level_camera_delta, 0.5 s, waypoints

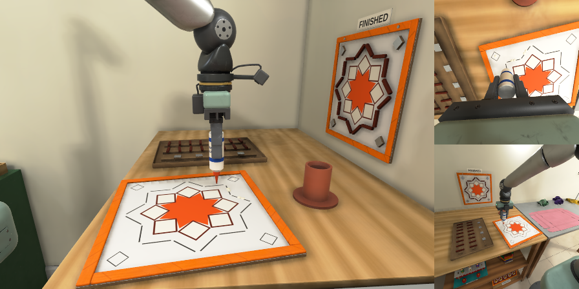R -3 157 485, 0 100 0, 5 0 -100, 29. Base. Camera 1024, 0 29 96, 100 1 0

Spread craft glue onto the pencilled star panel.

R460495505500500500497 B500500500
